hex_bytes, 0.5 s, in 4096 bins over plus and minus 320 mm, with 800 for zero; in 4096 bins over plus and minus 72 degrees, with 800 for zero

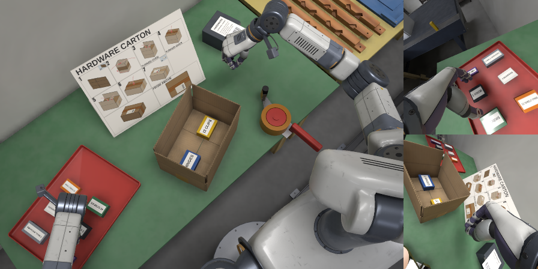R 101 992 649, 4 100 0, -99 4 -11, 0, tips 15 41 124, 21 51 126, 4 50 125, -13 51 122, -28 53 110. L -404 1132 157, 3 96 29, 56 -26 79, 80, tips 15 1 125, 24 -94 126, 6 -94 125, -10 -40 66, -21 -39 59. Base. Camera 2030, 0 93 38, 100 0 0

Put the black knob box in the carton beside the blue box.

800800800800800800FFF8008008008008008008008008008008008008008008007E17B78E980080080042A8007E480180081280080081F800800800800800800800800800800
